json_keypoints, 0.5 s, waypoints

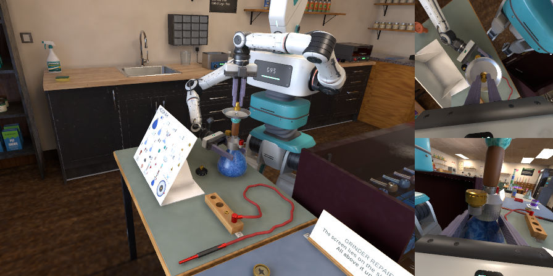R 346 8 100, -8 99 -14, 100 8 0, 86. L 346 -15 337, 1 0 -100, -79 61 0, 17. Base. Camera 1220 720 687, -63 -66 -42, -73 68 3
{"right": {"points": [355.8, -110.4, 117.6, 292.9, 3.5, 100.6, 398.7, 12.4, 100.2]}, "left": {"points": [345.0, -15.4, 456.5, 331.2, -4.0, 336.4, 360.4, -26.5, 336.6]}, "base": [0.0, 0.0, 0.000]}

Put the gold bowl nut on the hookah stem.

{"right": {"points": [356.8, -111.0, 115.6, 297.1, 3.3, 98.0, 397.8, 11.2, 97.6]}, "left": {"points": [347.9, -15.5, 452.6, 338.2, -11.6, 332.6, 357.4, -18.2, 332.6]}, "base": [0.2, -0.1, 0.000]}
